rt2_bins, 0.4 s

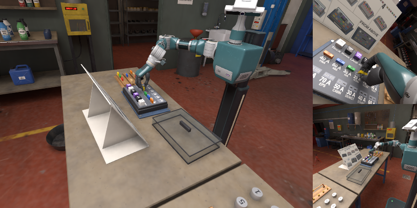R 565 -168 83, -1 0 -100, 100 -1 -1, 4, tips 14 35 124, 24 54 126, 6 55 125, -10 43 56, -22 42 51. Base. Camera 940 694 545, -41 -74 -53, -89 46 5

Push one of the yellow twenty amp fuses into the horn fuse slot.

0 128 128 126 128 128 126 255 128 128 128 128 128 128 128 128 128 128 128 128 128 128 128 128 128 128
